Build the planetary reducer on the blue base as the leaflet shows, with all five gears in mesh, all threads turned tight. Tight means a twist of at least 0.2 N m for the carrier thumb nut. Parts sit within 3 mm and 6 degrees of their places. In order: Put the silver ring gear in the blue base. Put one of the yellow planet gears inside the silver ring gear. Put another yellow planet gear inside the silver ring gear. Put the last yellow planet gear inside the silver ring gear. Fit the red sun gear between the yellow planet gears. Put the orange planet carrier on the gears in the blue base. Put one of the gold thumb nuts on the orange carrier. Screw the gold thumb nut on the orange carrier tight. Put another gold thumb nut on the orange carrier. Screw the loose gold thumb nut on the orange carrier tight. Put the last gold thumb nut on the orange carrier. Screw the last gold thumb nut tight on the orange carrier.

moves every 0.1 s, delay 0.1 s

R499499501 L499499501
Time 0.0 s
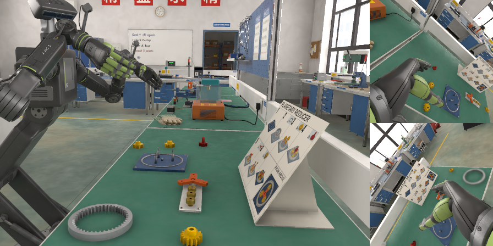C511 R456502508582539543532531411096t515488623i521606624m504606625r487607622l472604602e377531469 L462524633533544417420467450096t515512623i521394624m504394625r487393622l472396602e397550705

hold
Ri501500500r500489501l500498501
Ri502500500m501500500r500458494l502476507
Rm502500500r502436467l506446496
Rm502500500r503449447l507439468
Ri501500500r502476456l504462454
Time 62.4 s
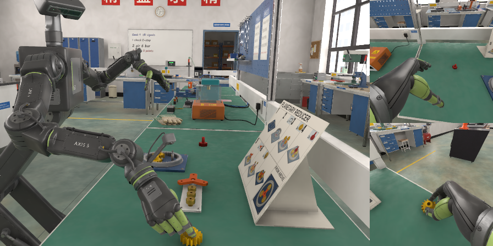C511 R506592407557581514523500403008t515530624i515562625m507544565r490541558l479540552e400545448 L467535650518584449405500467096t515512623i521394624m504394625r487393622l472396602e377533700

Rm500501498l500501499
Rm500501499r500502499
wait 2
R499494501
R499489502
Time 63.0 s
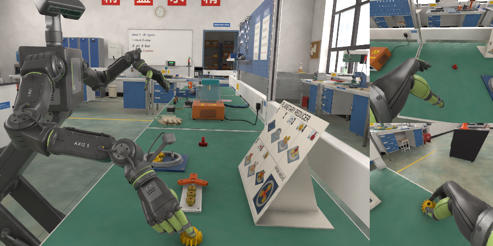C511 R506592408557581514523500403008t515530624i515562625m507545564r490543557l478541552e400545448 L467535649518584449405500467096t515512623i521394624m504394625r487393622l472396602e377533700

R499483507500499500500e494490494
R498479515500498500500e491488492
R497480527500497500500e487490493
R496483539500496500500
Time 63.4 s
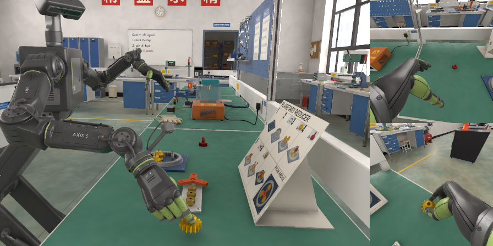C511 R506584414557581515526500403008t515530624i515562625m507545564r490543557l478541552e396541445 L467535649518584449405500467096t515512623i521394624m504394625r487393622l472396602e377533700

R495486546500495500500t500508498i501493498
R495487548500494500500t501510497i502491497m500500499
R495489549500494500500t501512497i502489497
R495490549500494500500t501513496i502488496r500501499e495501500
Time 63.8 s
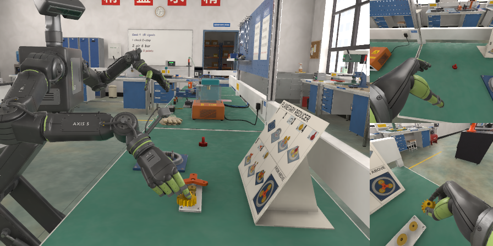C511 R503579432556581519532500405008t515530624i516562625m507545563r490543557l478541552e392541444 L467535650518584449405500467096t515512623i521394624m504394625r487393622l472396602e377533700

R495492549501494500500t502515496i502486496l500501499e497501500
R495493549501494500500t502516495i502484495e500504502
R495495548500494500500t502514496i502486496e502506503
R496495548500494500500t501512496i501488496e505508504
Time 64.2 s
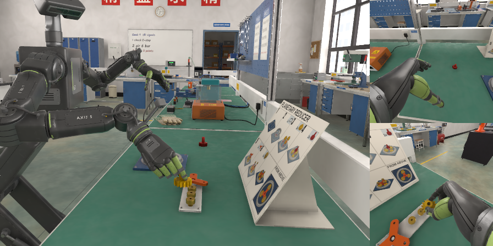C511 R501576453554581523540500408007t515531624i516562625m507545563r490543556l478542551e390542445 L467535650518584449405500467096t515512623i521394624m504394625r487393622l472396602e377533700

R496496548500494500500t501507498i501493498e507510506
R495496548500494500500t501506498e509511507
R495496549500494500500e511513509
R495496548501494500500i501493498e513515511
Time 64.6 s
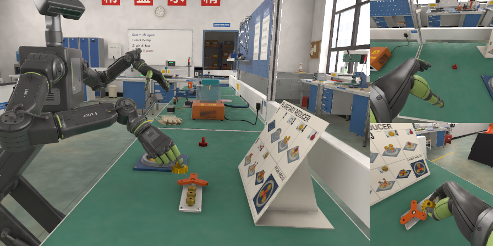C511 R498574477552581528549499413008t515530624i515562625m507545563r490543556l478542551e395548448 L467535650518584449405500467096t515512623i521394624m504394625r487393622l472396602e377533700

R495496548501494500500m500500501l501499501e514516513
R495497548500494500500r500499501e517518516
R496497547500495500500e518519519
R495498548500495500500e519519521
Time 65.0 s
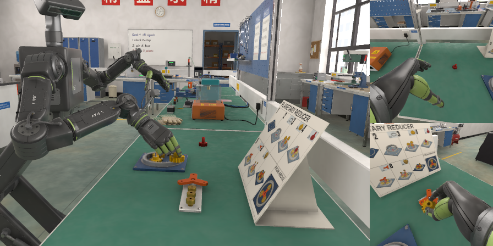C511 R496573495549581532555499416008t515530624i515562625m507544563r490543556l479541551e400554453 L467535650518584449405500467096t515512623i521394624m504394625r487393622l472396602e377533700

R495497548500494500500e520518522
R495497546501494500500e520518524
R496497543501495500500e519516524
R496498539500495500500e517513524
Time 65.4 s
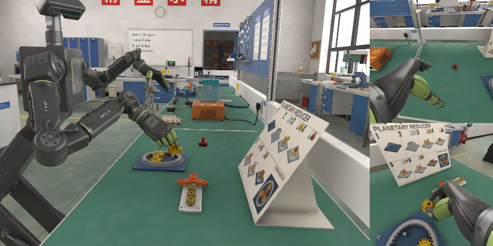C511 R494572516547581536561500421008t515530624i515562625m507544564r490542557l479541552e408562463 L467536650518584449405500467096t515512623i521394624m504394625r487393622l472396602e377533700

R496500534500495500500e513511522
R497502530501496500500e511509519
R497503526500497500500e509508517
R497504522500497500500e507507515
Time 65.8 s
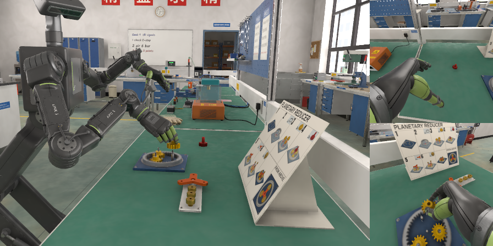C511 R492573533544581539567500425008t515530624i515562625m507544564r490542557l479541552e415568475 L467536650518584449405500467096t515512623i521394624m504394625r487393622l472396602e377533700

R498504517e504505512
R498504513500499500500e503504509
R498502508
R498501503
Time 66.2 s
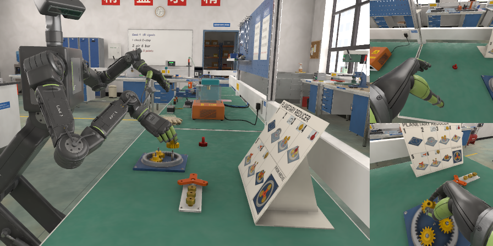C511 R491575539543581540568500427008t515530624i515562625m507544564r490542557l479541552e416569479 L467536650518584449405500467096t515512623i521394624m504394625r487393622l472396602e377533700

R499500500
R499501500
hold
R499500499
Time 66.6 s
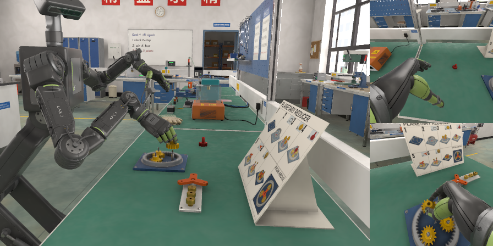C511 R491576539543581540568500427008t515530624i515562625m507544564r490542557l479541552e416570479 L467536650518584448405500467096t515512623i521394624m504394625r487393622l472396602e377533700

hold
R499500499
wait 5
R500499498
hold
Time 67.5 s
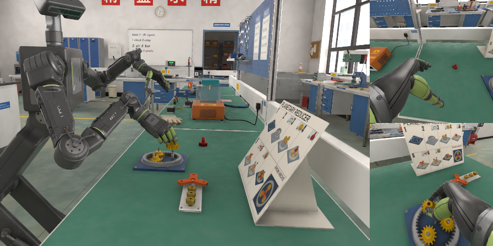C511 R491576539543581540568500427008t515530624i515562625m507544564r490542557l479541552e416570479 L467536650518584448405500467096t515512623i521394624m504394625r487393622l472396602e377533700

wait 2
R499500498
R499501497501499500500
R499503497
R500505497501500499500
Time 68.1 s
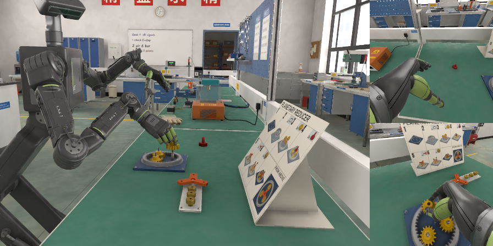C511 R491576539543581540568500427008t515530624i515562625m507544564r490542557l479541552e415570479 L467536650518584448405500467096t515512623i521394624m504394625r487393622l472396602e377533700

R500507497
R499509498501500500500
R499511499
R499510499
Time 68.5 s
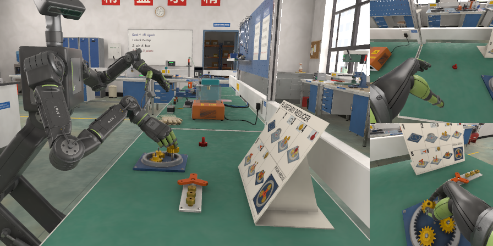C511 R491580538543580541568501427008t515530624i515562625m507544564r490542557l479541552e413570477 L467536650518584448405500467096t515512623i521394624m504394625r487393622l472396602e377533700

R499509499
R499509499
R500509499t500508498i501493498
R500508499m500501499r499501499
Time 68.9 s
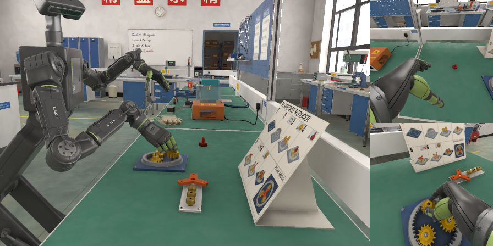C511 R491584538543580542569501427009t516530624i515562625m507544564r490542557l479541552e411571477 L467536650518584448405500467096t515512623i521394624m504394625r487393622l472396602e377533700

R499508499l500501499
R499508499i501494498
R500506499
R500503499e501498497
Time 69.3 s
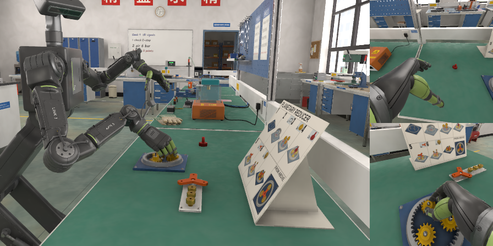C511 R491588538543580542569501427009t516530624i515562625m507545563r489543556l478542551e409572477 L467536650518584448405500467096t515512623i521394624m504394625r487393622l472396602e377533700

hold
Ri501493498m500499501l500499501
Rt500510498i501491498
Rt500512497i501490497
Rt500510498i501492498l501500500
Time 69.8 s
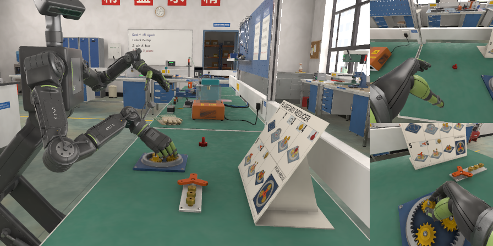C511 R491589538543580542569501427008t516530624i515562625m507544563r489543556l478541552e409572477 L467536650518584448405500467096t515512623i521394624m504394625r487393622l472396602e377533700

Rt500503499i500497499l500501500
Rt500499500i500501500
Rt500497500i500504500
Rt500496500i500505500
R499500499i500504500l501499500
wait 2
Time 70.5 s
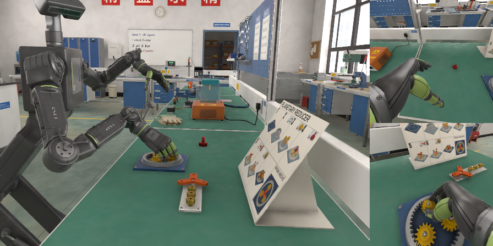C511 R491589538543580541569501427015t516526624i515566625m507544563r489543556l478542551e409572477 L467536650518584448405500467096t515512623i521394624m504394625r487393622l472396602e377533700

hold
hold
R500495500
R500490500
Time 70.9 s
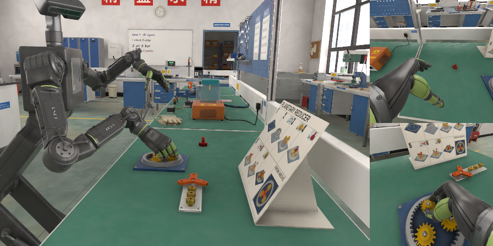C511 R491589538543580542569501427015t516525624i516567625m507544564r489543556l478541551e409572476 L467536650518584448405500467096t515512623i521394624m504394625r487393622l472396602e377533700

R500482500500499500500i500501500m500499504r500498503l501499502
R502477503500498500500t500501500m499499511r501497510l501498508
R508477511500495500500t499500500m499500507r501498506l501498505
R514481520500491499500m500500502r500499504
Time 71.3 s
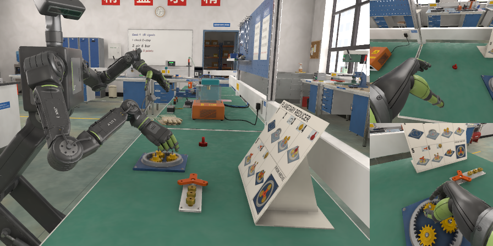C511 R492582539542580542570501429015t516525624i516568625m506543570r490540562l478539556e412571477 L467535650518584449405500467096t515512623i521394624m504394625r487393622l472396602e377533700

R519486528500486499500i499500500m500500502r500500502l500500502
R523490534500483500500m500500502
R525492537500482500500r500500502e528490515
R526494538500482500500m500501502e528489516
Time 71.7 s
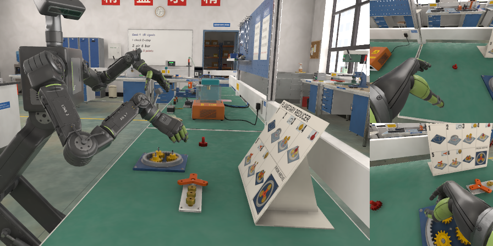C511 R501576553532580550584501446015t515525624i515568625m506543573r490540565l478539559e422569483 L467536650518584449405500467096t515512623i521394624m504394625r487393622l472396602e377533700

R527495539500482499500e527488519
R528496541501481499500m500500501
R529498542501480499500
R529500542501480499500
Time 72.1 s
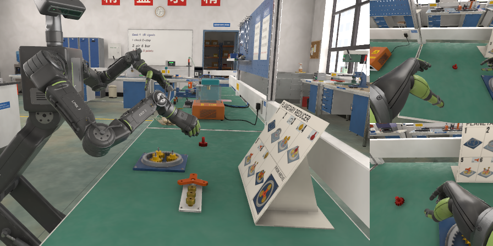C511 R512575572517580558596500471016t515525624i515568625m506544574r490540566l478539559e434563492 L467536650518584449405500467096t515512623i521394624m504394625r487393622l472396602e377533700

R527502540500481499500
R525502537500483500500
R522502533500485500500
R520502528501487499500
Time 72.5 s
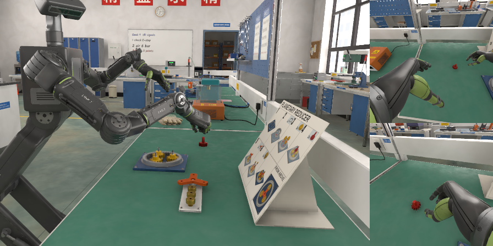C511 R523576589500580560600501498016t515525624i515568625m506543574r490540566l478539559e445556504 L467536650518584449405500467096t515512623i521394624m504394625r487393622l472396602e377533700

R515502521501490499500
R510501514500493499500
R505501508500496500500
R502501503500498500500
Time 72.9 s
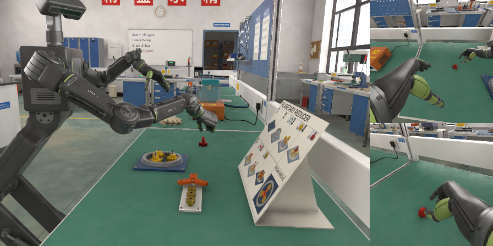C511 R528577598493580560599500513016t515525624i515568625m506543574r490540566l478539559e450549515 L467536650518584448405500467096t515512623i521394624m504394625r487393622l472396602e377533700

hold
R500500499
hold
R499500499
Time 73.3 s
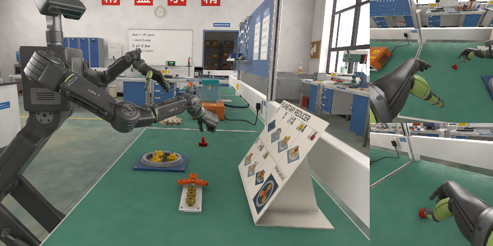C511 R529577599492580560599500514016t515525624i515568625m506543574r490540566l478539559e451549517 L467536650518584449405500467096t515512623i521394624m504394625r487393622l472396602e377533700

R499500499
hold
hold
R499499499
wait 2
R497502500
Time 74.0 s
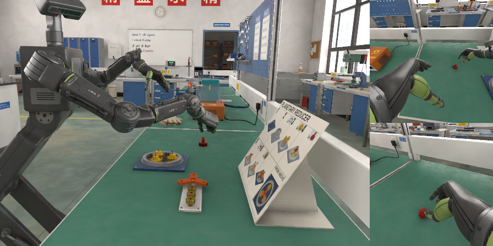C511 R529578599492580560599500514016t515525624i515568625m506543574r490540566l478539559e451549517 L467536650518584448405500467096t515512623i521394624m504394625r487393622l472396602e377533700

R495506502
R493511504
R492515506
R494516508
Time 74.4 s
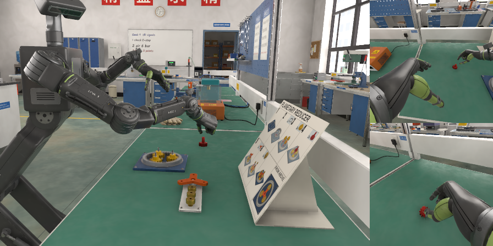C511 R527582601492580560599500514016t515525624i515568625m506543574r490540566l478539559e449551518 L467536650518584448405500467096t515512623i521394624m504394625r487393622l472396602e377533700

R496513509
R497509507
R498505504
R499502501
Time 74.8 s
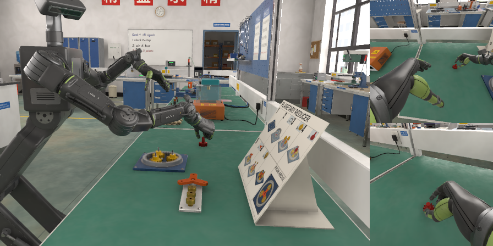C511 R526587604492580560599500514016t515525624i515568625m506543574r490540566l478539559e448553520 L467536650518584448405500467096t515512623i521394624m504394625r487393622l472396602e377533700

hold
hold
Rt500504500i500496500
hold
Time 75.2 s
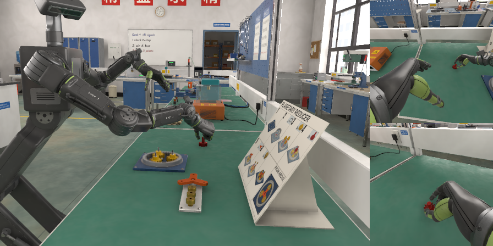C511 R526588605492580560599500514015t515525624i515568625m506543574r490540566l478539559e448553521 L467536650518584448405500467096t515512623i521394624m504394625r487393622l472396602e377533700

R499498499t500504500i500496500
Rt500504500i500496500
Ri500496500
Rt500503500i501496500
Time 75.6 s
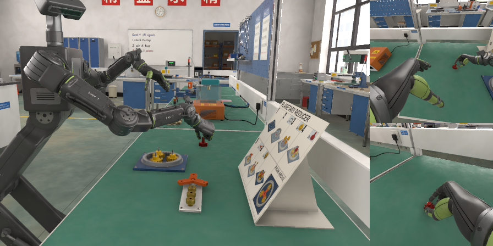C511 R526588605492580560599500514007t515531624i515563625m506543574r490540566l478539559e448553521 L467536650518584448405500467096t515512623i521394624m504394625r487393622l472396602e377533700

Rt500504500i501496500
Ri501496500
Rt500504500i500496500
Rt500503499i500497499
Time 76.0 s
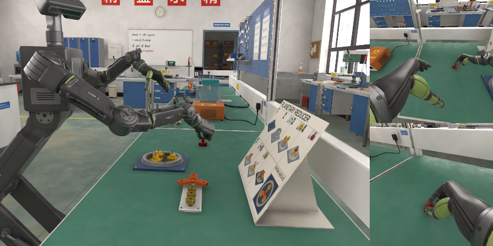C511 R526588605492580560599500514003t515533624i516560626m506543574r490540566l478539559e448553521 L467536650518584448405500467096t515512623i521394624m504394625r487393622l472396602e377533700

Rt501509497i501491497m500500498r500500498l501500498
Rt502515495i503485494m500500497r500500497
Rt502516495i503484494m500500497l501501497
Rt502516495i503484494m500500497r500500497
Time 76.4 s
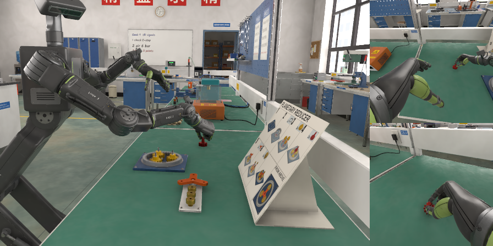C511 R526588605492580560599500514001t515535624i517558625m506544572r490540564l479539557e448553521 L467536650518584448405500467096t515512623i521394624m504394625r487393622l472396602e377533700

Ri502484494m500500497r500500497l501500498
Rm500500497l500500498
Rm500500497r500500497l500500498
R499498499
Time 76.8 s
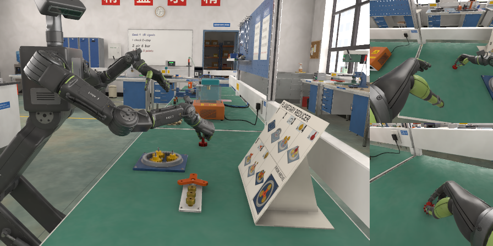C511 R526588605492580560599500514001t515535624i517558625m506544568r490540561l479540555e448553521 L467536650518584448405500467096t515512623i521394624m504394625r487393622l472396602e377533700

R499494499m500500497r500501497l500501498
R499489498
R495482493500501500500m500500497l500501498
R489479486500502500500m500501498r499501499e500501479
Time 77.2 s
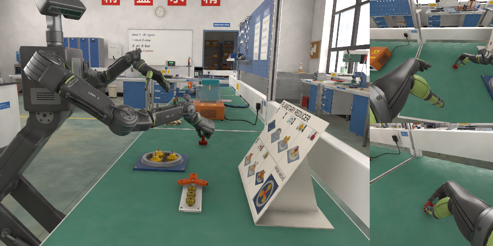C511 R525584604492580560599500513001t515535624i517558625m506544565r490541557l478541552e448553519 L467536650518584448405500467096t515512623i521394624m504394625r487393622l472396602e377533700

R482481475500503500500
R476485465500504500500
R472487460501505500500m500501499r500501499l500501499
R470489459501505501500
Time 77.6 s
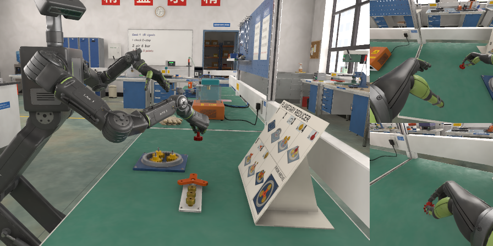C511 R518578592496580560600499508001t515535624i517558625m506545564r490542557l478541552e446555507 L467536650518584448405500467096t515512623i521394624m504394625r487393622l472396602e377533700

R469490458500505501500
R470491458500505500500
R470491458500505501500
R470491458500505501500e476497460
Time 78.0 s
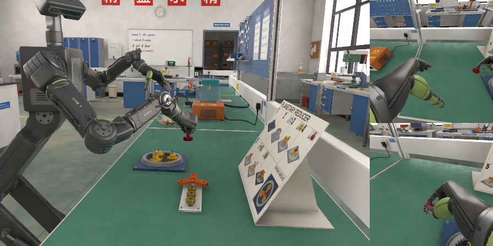C511 R506574574501580560600499499002t515535624i517558625m506545563r490542556l478542551e436560489 L467536650518584448405500467096t515512623i521394624m504394625r487393622l472396602e377533700

R470491458500505500500
R470491458500505500500
R471493460500505501500
R473496462500504501500
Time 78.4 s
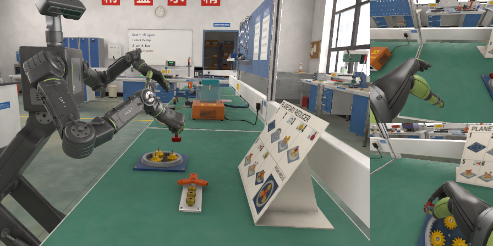C511 R492570554507580560599500490002t515535624i517558625m506545563r490542556l478542551e422557468 L467536650518584448405500467096t515512623i521394624m504394625r487393622l472396602e377533700

R476499467500503501500
R480503472500503501500
R485506478500503500500
R488508484
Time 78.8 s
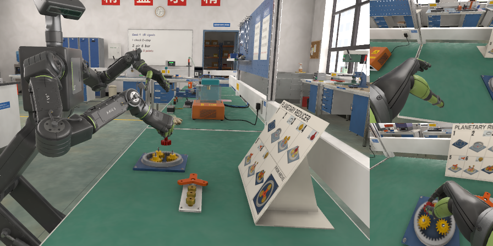C511 R484571542509580559599500485002t515535624i517558625m506545563r490542556l478542551e413553458 L467535650518584448405500467096t515512623i521394624m504394625r487393622l472396602e377533700

R492510491500501500500
R496511495
R499508498
R500504499
